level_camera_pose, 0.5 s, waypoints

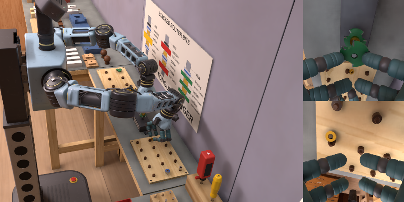R 98 990 1139, -30 94 -14, 61 8 -79, 14, tips 19 -15 109, 19 15 109, -19 15 108, -19 -14 108. L 53 942 1284, 3 99 -15, 90 5 44, 20, tips 19 17 109, 19 -19 110, -19 -9 105, -19 9 105. Base. Camera 1044, 5 57 82, 100 -9 0
R525748535470594486561508421014t500500500i500500500m500500500r500500500 L513736571503599485590505544020t500500500i500500500m500500500r500500500 B500500500

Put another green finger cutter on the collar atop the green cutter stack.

R525748535470594487561508421014i500501500 L513737571501599484594505534006t500495497i500511493
